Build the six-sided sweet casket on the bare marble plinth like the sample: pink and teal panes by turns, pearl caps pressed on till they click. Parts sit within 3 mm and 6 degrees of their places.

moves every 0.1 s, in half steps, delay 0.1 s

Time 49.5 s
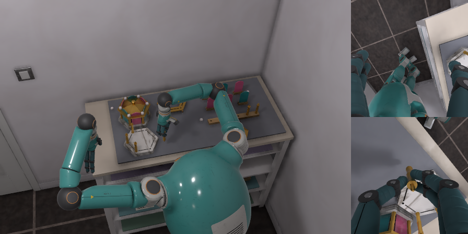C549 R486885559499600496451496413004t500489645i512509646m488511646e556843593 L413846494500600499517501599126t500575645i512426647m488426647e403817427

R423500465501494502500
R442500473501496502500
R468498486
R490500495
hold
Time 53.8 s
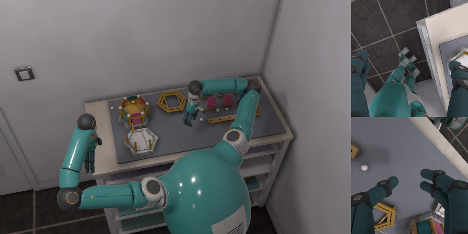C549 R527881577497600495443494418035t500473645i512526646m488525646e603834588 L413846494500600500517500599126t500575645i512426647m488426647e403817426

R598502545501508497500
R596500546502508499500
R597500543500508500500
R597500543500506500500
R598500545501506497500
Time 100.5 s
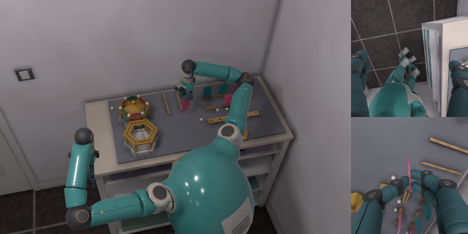C549 R515870607498600503444497583000t500493645i512508646m488508646e589830598 L413846476500600499500501600126t500575645i512426647m488426647e414817408

R407476455501476502500
R405476456501476502500e403490505
R407476457500476500500e410472495
R405476456501476502500e407468487
R405478456501476502500e409466480
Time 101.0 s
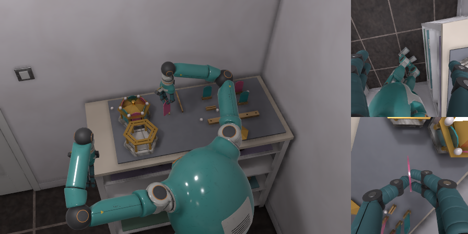C549 R489863594497600502426496567000t500493645i512508646m488508646e562828601 L412846476500600499500501600126t500575645i512426647m488426647e414817408

R407482455501476502500e407470474
R404486454501476502500
R404490454501476502500
R405498456501474502500
R405500456501474502500
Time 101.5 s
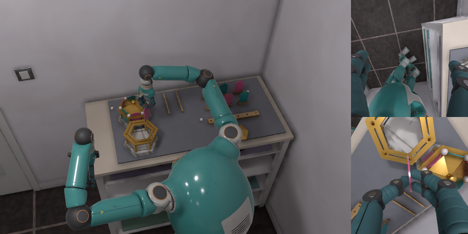C549 R463859582496600502413496549000t500493645i512508646m488508646e536822593 L412846476500600499500501600126t500575645i512426647m488426647e414817408

R412502458501478502500
R422500463501480502500
R443506475501486502500i500488495m500491497
R468512486501492502500
R485510494
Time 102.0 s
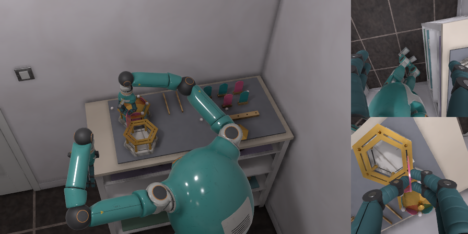C549 R441859571496600501405495531000t500493645i512508646m488508646e515822580 L412846476500600499500501600126t500575645i512426647m488426647e414817408

hold
R500500500501500502500
hold
hold
R513504496498506501500
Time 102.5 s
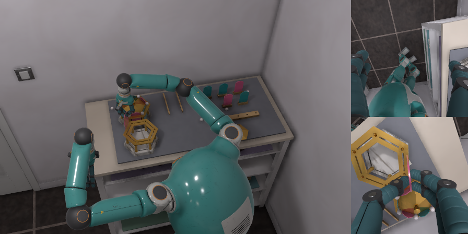C549 R439861570494600501404494529000t500493645i512507646m488509647e514823580 L412846476500600499500501600126t500575645i512426647m488426647e414817407

R523510492496512501500
R518514496
R506516500
R500520500
R499522498
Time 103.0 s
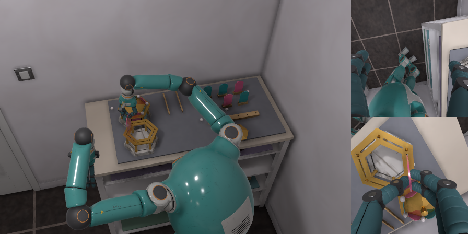C549 R443863570494600500406494534000t500493645i512507646m488509647e517825583 L413846476500600499500501600126t500575645i512426647m488426647e414817407

R501516497
hold
R500500500
hold
R500504500
R500524500
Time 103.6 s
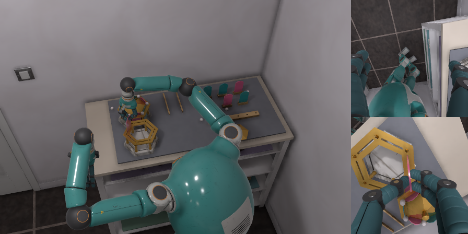C549 R443867569494600500406494534000t500493645i512507646m488509647e518826584 L412846476500600499500501600126t500575645i512426647m488426647e414817407

R500546500
R500558500
R500560500
R500548500
R500534500
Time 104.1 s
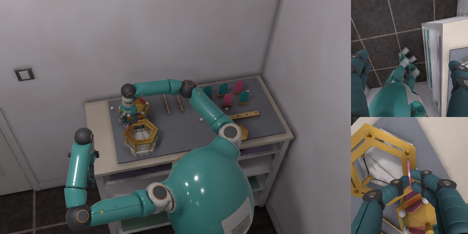C549 R443878569494600500406494534000t500493645i512507646m488509647e518833586 L412846476500600499500501600126t500575645i512426647m488426647e414817408

R502524499
R502520499
R500510500
hold
hold
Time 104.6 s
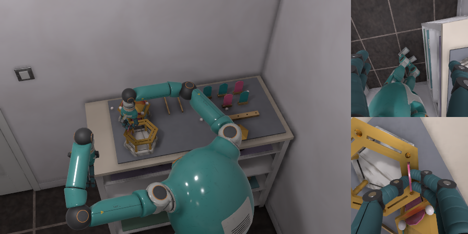C549 R443885569494600500406494534000t500493645i512507646m488509647e519836587 L412846476500600499500501600126t500575645i512426647m488426647e414817407

R500502500t500509496i500491496m500493497
Rt500503499i500497499m500497499
Rt500499500i500501500m500501500
Rt500498500i500502500m500502500
R500504500t500497500i500503500m500503500
Rt500496500i500504500m500504500
R500500500t500490500i500509500m500509500
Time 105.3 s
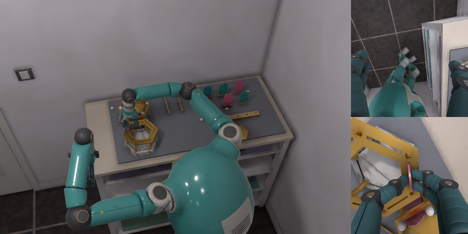C549 R443885569494600500406494534004t500490646i512510647m488511647e519836587 L412846476500600499500501600126t500575645i512426647m488426647e414817407

Ri500507500m500507500
Rm500504500
R500498500
hold
hold
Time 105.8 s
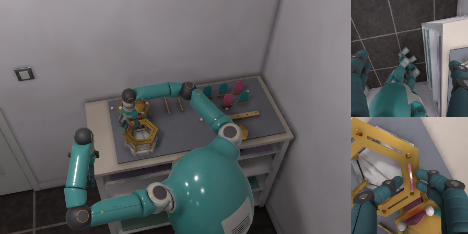C549 R443885569494600500406494534020t500481646i512518647m488518647e519836587 L412846476500600499500501600126t500575645i512426647m488426647e414817407

hold
R501478502t500496500i500504500m500504500
R503456503
R514458510499504498500
R530474521499508498500e530476515
R553486539500514500500e551488531
